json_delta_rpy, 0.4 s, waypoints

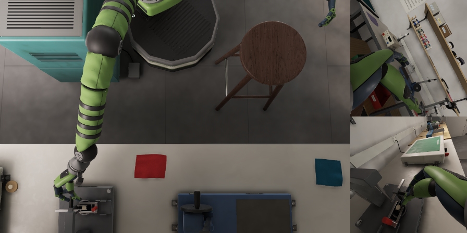R 489 -1014 114, 56 -43 -71, -62 -79 -1, 11, tips 17 24 147, 15 65 144, 6 34 82. L 617 70 298, 5 -100 7, -100 -4 5, 118, tips 15 27 141, 23 -110 144, 6 -110 144. Camera 638 -613 1278, -8 8 -99, 71 71 0

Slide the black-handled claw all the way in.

{"right": {"position": {"x": 0.2, "y": 1.0, "z": -0.1}, "rotation": {"roll": 0.0, "pitch": 0.0, "yaw": 0.1}, "grip": 0.12, "thumb": {"thumb_x": -1.2, "thumb_y": -10.6, "thumb_z": -1.0}, "index": {"index_x": -0.4, "index_y": -1.3, "index_z": -0.9}, "middle": {"middle_x": 0.2, "middle_y": -0.6, "middle_z": 0.0}}, "left": {"position": {"x": 0.1, "y": -0.2, "z": -0.1}, "rotation": {"roll": -0.1, "pitch": 0.0, "yaw": 0.0}}}
